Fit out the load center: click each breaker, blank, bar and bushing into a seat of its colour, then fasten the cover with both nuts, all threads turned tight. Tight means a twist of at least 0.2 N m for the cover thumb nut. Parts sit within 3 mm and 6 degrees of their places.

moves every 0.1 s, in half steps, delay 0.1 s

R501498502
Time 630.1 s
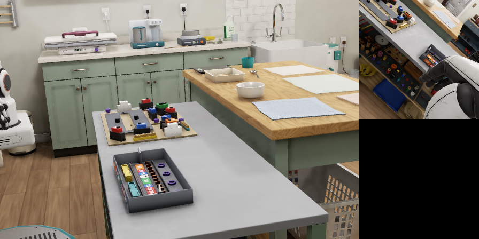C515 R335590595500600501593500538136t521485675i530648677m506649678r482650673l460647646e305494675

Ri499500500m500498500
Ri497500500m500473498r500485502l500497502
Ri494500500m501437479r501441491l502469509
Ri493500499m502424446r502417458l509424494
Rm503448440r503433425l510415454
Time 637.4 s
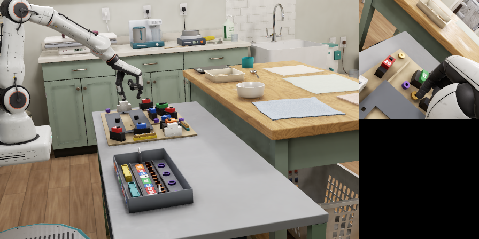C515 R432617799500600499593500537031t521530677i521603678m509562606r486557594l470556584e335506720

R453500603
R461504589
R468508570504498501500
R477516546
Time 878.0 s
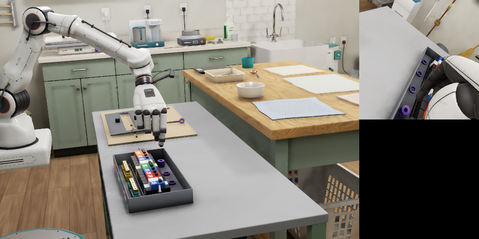C515 R474620636502600501525501403023t522536677i521597678m509561605r486557593l469555584e366515686

R485502631501490502500
R483506632501490502500
R483508630502490501500
R485508633502490501500
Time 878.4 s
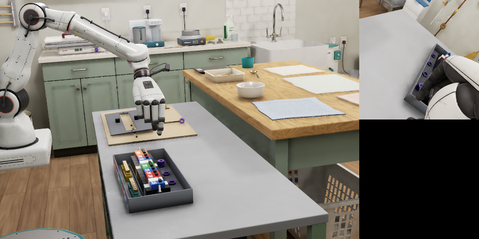C515 R471619664501600500531500405023t522536677i521597678m509561605r486557593l469555584e361512695

R485508633501488502500
R485506633503488503500
R484508628504488501500
R483508630504486501500
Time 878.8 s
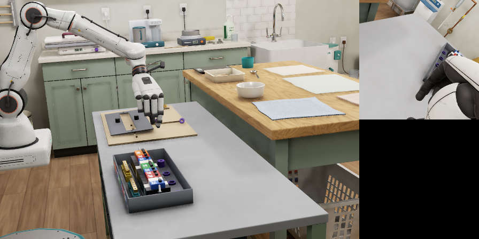C515 R467620692501600500539499408023t522535677i521597678m509561605r486557593l469555584e359512702

R483508630501486502500
R485508631501488502500
R485508633504488501500
R484506628504486501500
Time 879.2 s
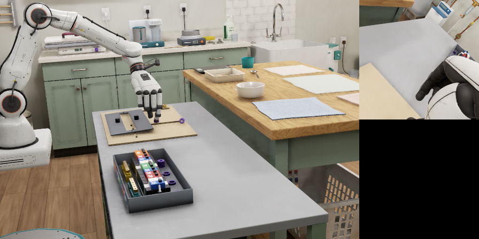C515 R464622721500600499547499412023t522535677i521597678m509561605r486557593l469555584e359513710

R484506628502486501500
R485508631502488501500
R484508628504488501500
R484508628504488501500
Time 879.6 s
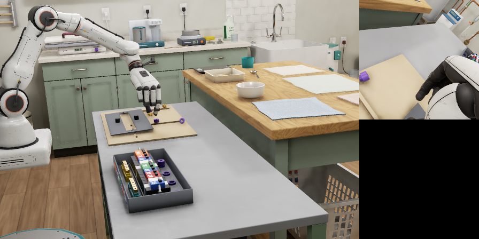C515 R461623749501600499555499417023t522535677i521597678m509561605r486557593l469555584e361517721

R483506630502488501500
R485506631502488501500
R484506626502490501500
R486506621504492501500
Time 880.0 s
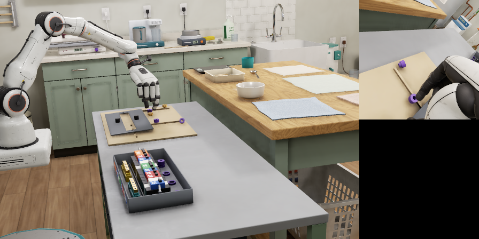C515 R458625777500600499562499421023t522535677i521597678m509561605r486557593l469555584e364523733

R486506612504492501500
R489506592502492501500
R490510576502494501500
R494516554
